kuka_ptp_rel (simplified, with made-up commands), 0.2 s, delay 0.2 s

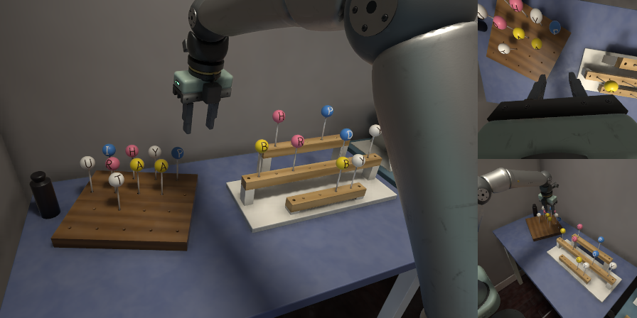R joints -6 30 4 75 0 66 -3, 643 101 246, 14 6 -99, 22 -97 -3, 46. Torso joints 531. Base. Camera 45 266 543, 78 -35 -52, -37 -93 6

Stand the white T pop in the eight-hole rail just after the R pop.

PTP_REL {A1 -3.44, A2 3.13, A3 0.89, A4 -3.72, A5 -0.78, A6 0.65, A7 1.55}
